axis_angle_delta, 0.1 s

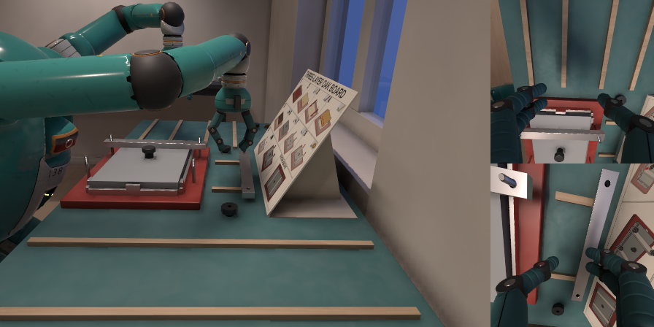R 566 -14 910, 0 0 -100, 99 15 0, 37, tips 0 -28 145, 12 27 147, -12 27 146. L 403 271 983, 1 0 -100, 100 -8 1, 72, tips 0 45 146, 12 -44 147, -12 -44 147. Base. Camera 492 -827 1178, 12 92 -36, 99 -12 4

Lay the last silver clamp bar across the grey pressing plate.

right position: 3.0 -1.4 -1.6; rotation: -0.05 -0.08 -1.00 10.9; thumb: 0.0 0.0 0.0; index: 0.0 0.0 0.0; middle: 0.0 0.0 0.0
left position: 0.0 0.0 0.0; gripper: 7.2; thumb: 0.0 0.0 0.0; index: 0.0 0.0 0.0; middle: 0.0 0.0 0.0
base: 0.0 0.0 0.0
